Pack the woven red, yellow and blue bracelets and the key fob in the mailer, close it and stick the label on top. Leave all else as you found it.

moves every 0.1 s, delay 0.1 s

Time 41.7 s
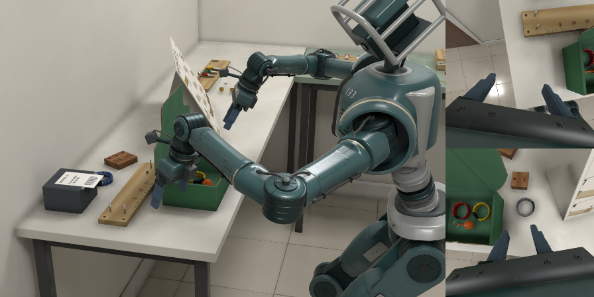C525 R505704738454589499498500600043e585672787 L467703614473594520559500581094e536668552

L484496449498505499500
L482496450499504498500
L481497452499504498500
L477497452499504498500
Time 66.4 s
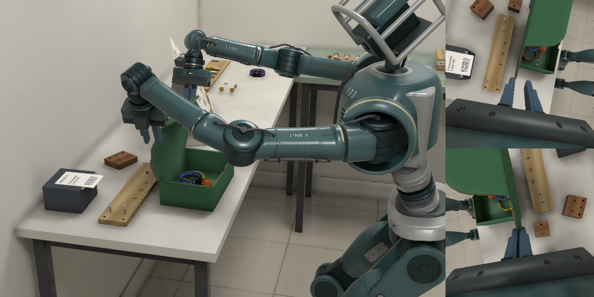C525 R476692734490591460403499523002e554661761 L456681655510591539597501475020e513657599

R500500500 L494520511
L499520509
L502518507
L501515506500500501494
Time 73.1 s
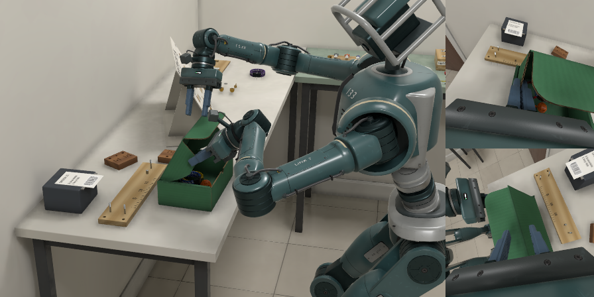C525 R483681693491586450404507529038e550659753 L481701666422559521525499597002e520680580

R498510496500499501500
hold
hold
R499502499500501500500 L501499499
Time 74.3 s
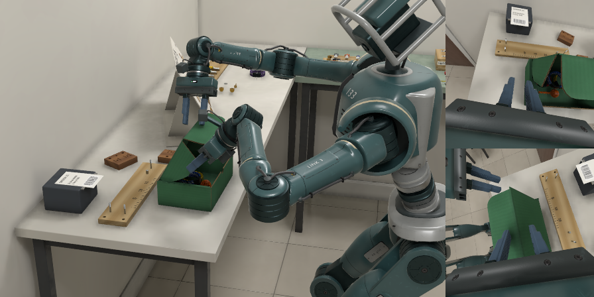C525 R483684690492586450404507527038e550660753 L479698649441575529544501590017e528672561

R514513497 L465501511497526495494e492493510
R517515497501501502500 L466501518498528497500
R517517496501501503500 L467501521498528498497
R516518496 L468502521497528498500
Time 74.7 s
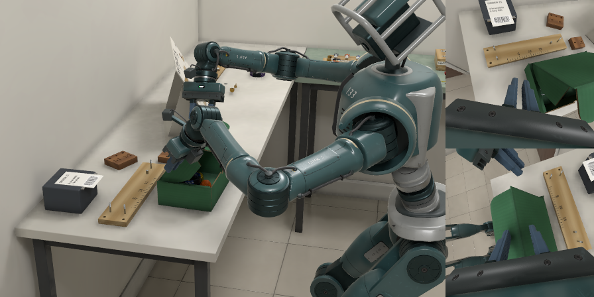C525 R489689689489587451404504527038e553664759 L464699653460581544574500567006e523670568

R514518497501500502500 L471501518497525499497
R512516498501500502500 L476501515498521499500
R507511498 L486501509499513499500
R502505500500500501500 L494500503
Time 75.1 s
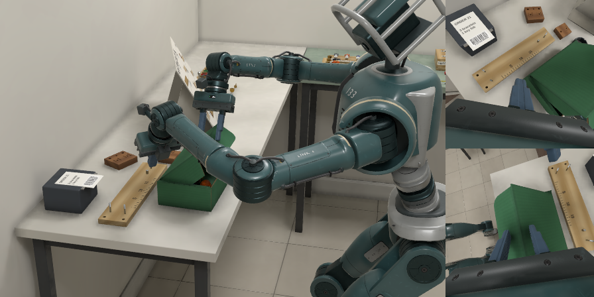C525 R494696687486587452404500527039e556668762 L453699661479583552592499539000e517669582

R500502500
hold
L500502502
L502507513499505500500
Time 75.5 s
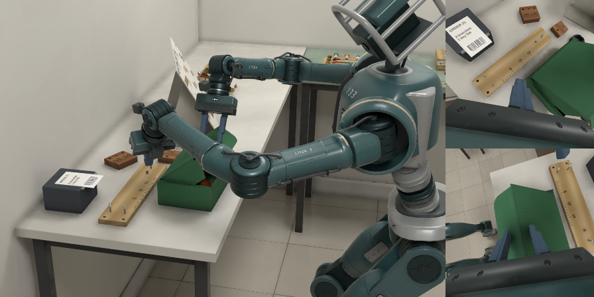C525 R494696687486587452404499527039e556668763 L452699661479583552593500537000e517669582

L503512526497510500500
L504517536495513499500
L504518541495515499500
L504520542495516499500
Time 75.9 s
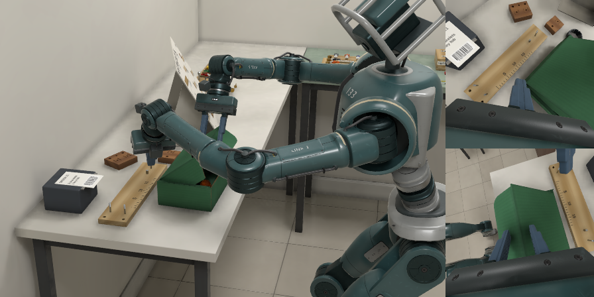C525 R494696687486587452404499527039e556668763 L454704672488586550597500523000e514670596

L504520542495516499500
L505521540495516499500
L507523537495516500500
L510527530495515500500
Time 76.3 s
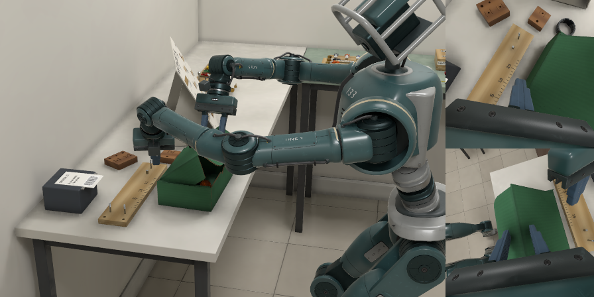C525 R494696687486587452404499527039e556668763 L456713689500589545600500500000e514669620

L512528522495513501500
L511522512497509501500
L510512503
R498503499502500505500 L506505499
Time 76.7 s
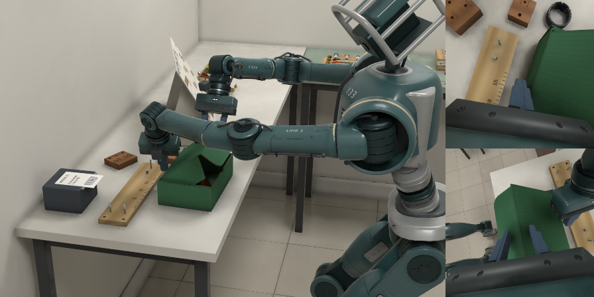C525 R494696687486586452404499527039e556668763 L461722698507592539599500483000e517671629

R496506499503500510500
R495507500503500513500
R495508501503500513500
R494510501504500513500
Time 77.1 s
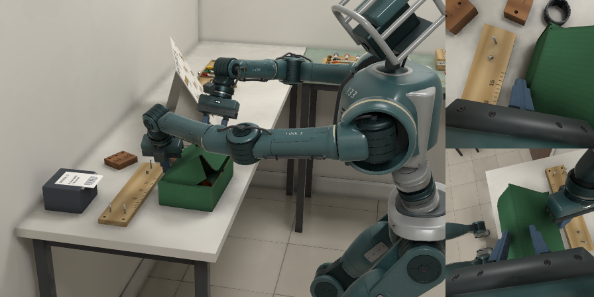C525 R493698687475586455405486527039e558669765 L461723697506592540599501483000e516671628

R494512502504500513500
R495514502503501512500
R498515501503501510500
R502515500503500509500
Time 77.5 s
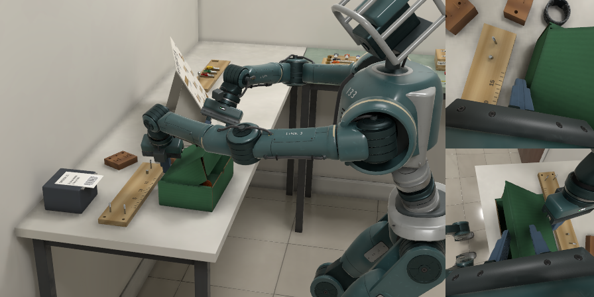C525 R492702687461582459408469525039e561672768 L461723697506592540599501483000e516671628

R503515500502500508500 L501501500500500499500
R504516499502501507500
R505515499502501506500
R503510500
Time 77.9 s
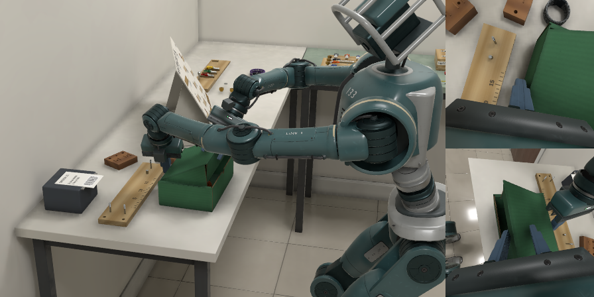C525 R494708686451578461413458525040e563675770 L461723697507592539599500483000e516671628

R501505500
hold
hold
R505503498499500496517
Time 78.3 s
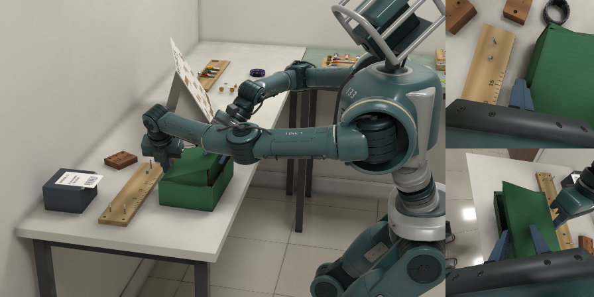C525 R495709686450577462414456524040e564676770 L462723697507592539599500483000e516671628

R511504496498500492500
R510502496498500490500
R507501498498500491500 L499498499
R505506498 L495487495
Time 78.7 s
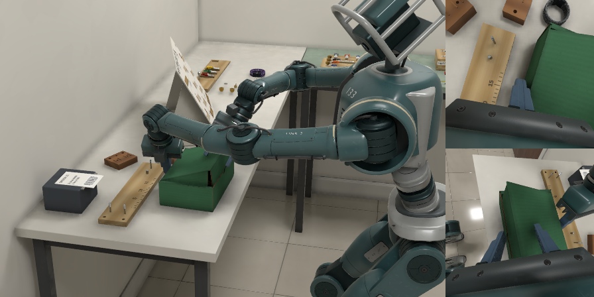C525 R498710685458581460410465525058e563675769 L462723697507592539599500483000e516671628

R504512499500500499500 L489476490500500501540
R504516499500500501500 L482471485498499506500
R503517499500500502500 L477475481497498511500
R502518499501500502500 L475483480497498515500
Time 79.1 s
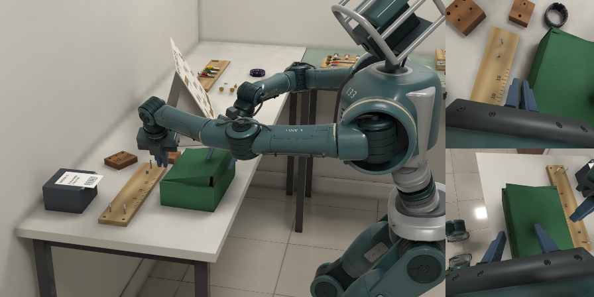C525 R500714685458581459409466525058e564678769 L456714693501593538599505484015e515665625

R501516500501500502500 L477491481496498517500
R500514500501500502500 L479496483496497517500
R500512500e502504501 L479497483496497517500
R500508500500500501500e501500501 L478498482496497517500
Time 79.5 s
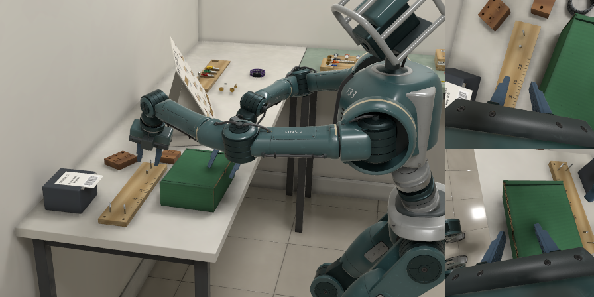C525 R500720685455580461411462525058e565681770 L447710685478592533595528487040e513665613

R501505501500500499500 L478499483496498517500
R502493505 L478500483496498518500
R503479512500501496460 L479500483497497517500
R495470525498505494460 L480501483497497517500
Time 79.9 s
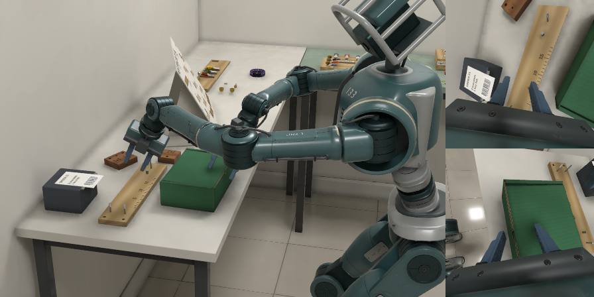C525 R501718686455580461411462525057e566678771 L438709678454585527586550488040e512665605

R487473535496509491460 L480503483496498517500
R481480541494512488460 L479506483496498517500
R479485544494513487465 L479508483496497517500
R478487544494513487500 L482508485497497516500
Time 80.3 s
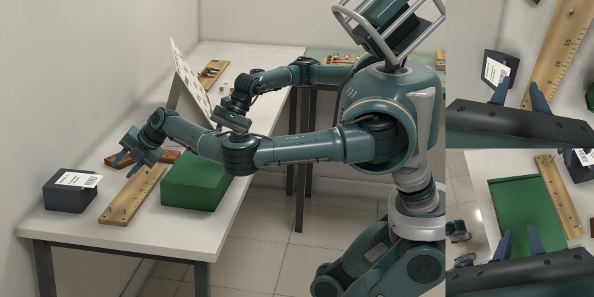C525 R495708701461583461411477539021e569672776 L429711670434572521571569487040e513667600

R478488542494512487500 L486507488497498513500
R480488539494512488500 L491504492498499508500
R484490532496510490500
R491494519498506495500
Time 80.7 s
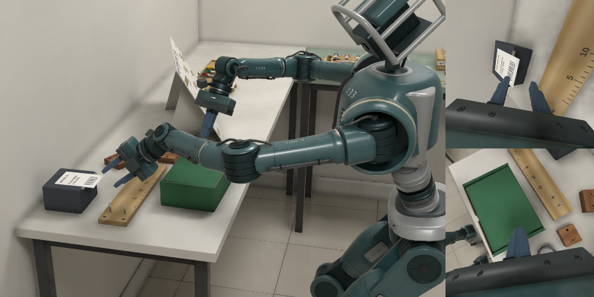C525 R487703718470586459417497556000e568669775 L424713666423562517560579487040e513670599

hold
R499501501500500500500
hold
hold
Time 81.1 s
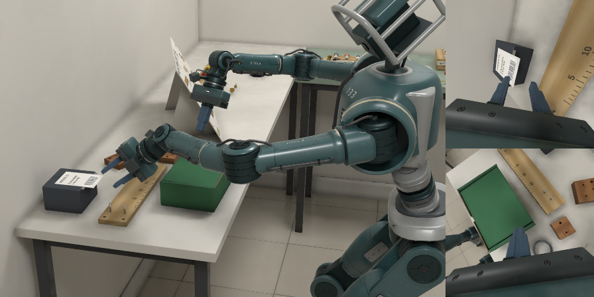C525 R485701721471587459419500558000e568669775 L424713666423562517560579487040e513670599

L492504502
L483508505500501500500
L478509506
L478506506500501500500
